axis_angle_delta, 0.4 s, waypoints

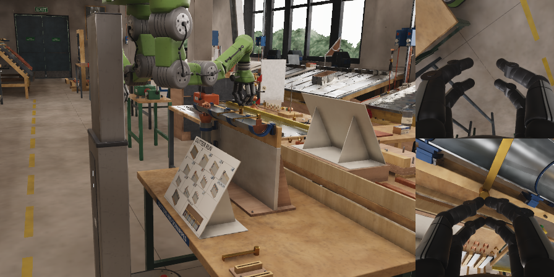R 504 52 402, 8 8 -99, -43 90 3, 0, tips 18 -7 147, 18 7 147, -18 7 147, -18 -7 147. L 32 591 352, 0 0 -100, -82 57 0, 33, tips 19 24 146, 18 -25 147, -18 -24 147, -18 24 147. Base. Camera -346 -1557 647, 38 90 -22, 92 -38 2

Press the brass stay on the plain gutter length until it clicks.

right position: 0.0 0.0 -1.7; thumb: 0.0 1.2 -0.5; index: 0.0 -1.6 -0.8; middle: 0.0 -1.8 -0.9; ring: 0.0 1.8 -0.9
left position: 0.0 0.0 0.0; gripper: 3.3; thumb: 0.0 0.0 0.0; index: 0.0 -0.1 0.0; middle: 0.0 0.1 -0.1; ring: 0.0 0.0 0.0
base: 0.0 0.0 0.0
